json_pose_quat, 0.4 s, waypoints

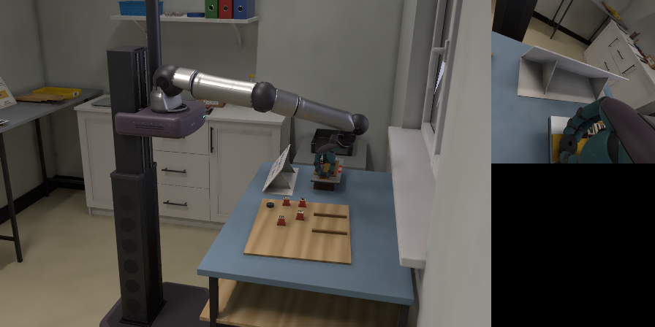R 617 129 79, 0 0 -100, -86 50 0, 18, tips 15 30 124, 25 63 126, 7 63 125, -10 40 61, -21 40 55. Base. Camera 750 -1660 750, -22 91 -34, 97 24 1
{"arm": {"position": [0.617, 0.129, 0.079], "rotation": [0.001, 0.498, -0.867, 0.001], "gripper": 0.018, "thumb": [0.015, 0.030, 0.124], "index": [0.025, 0.063, 0.126], "middle": [0.007, 0.063, 0.125], "ring": [-0.010, 0.040, 0.061], "little": [-0.021, 0.040, 0.055]}, "base": [0.000, 0.000, 0.000]}

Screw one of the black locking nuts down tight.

{"arm": {"position": [0.618, 0.129, 0.078], "rotation": [-0.002, 0.187, -0.982, -0.001], "gripper": 0.003, "thumb": [0.016, 0.048, 0.118], "index": [0.023, 0.052, 0.122], "middle": [0.006, 0.054, 0.121], "ring": [-0.010, 0.041, 0.058], "little": [-0.021, 0.041, 0.053]}}
